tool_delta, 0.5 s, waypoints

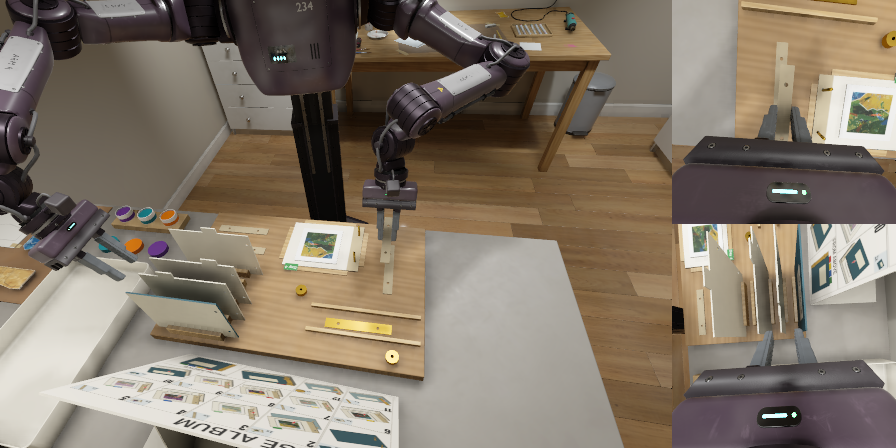R -430 473 361, 47 88 -8, -17 0 -99, 30. L 69 581 496, -6 94 -34, -98 0 17, 19. Base. Camera 663, -6 73 68, 100 8 0

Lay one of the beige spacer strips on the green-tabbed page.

R501499500 L502508496500500500481 B500500500
